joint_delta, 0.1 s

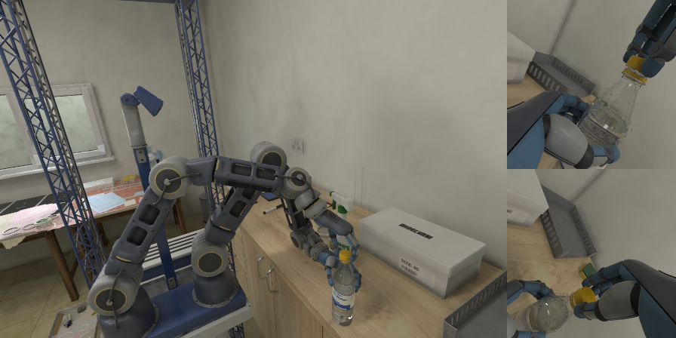R joints -76 30 -9 77 -37 45 61, 490 426 1130, 14 2 -99, 88 46 13, 24, tips 10 29 106, 20 65 108, 2 66 110, -10 70 102. L joints 77 32 1 135 -77 -79 95, 494 427 1028, 79 -59 -17, -60 -80 -2, 48, tips 15 -10 105, 17 -71 105, 3 -71 105, -10 -70 102. Torso joints 524. Camera 882 20 1540, -87 39 -30, 43 90 -9

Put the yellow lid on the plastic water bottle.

R474527476458498569564485t502511497i499495499m501492499r500500500 L500500500500500500501485t502460486i500526495m501515497r500504499
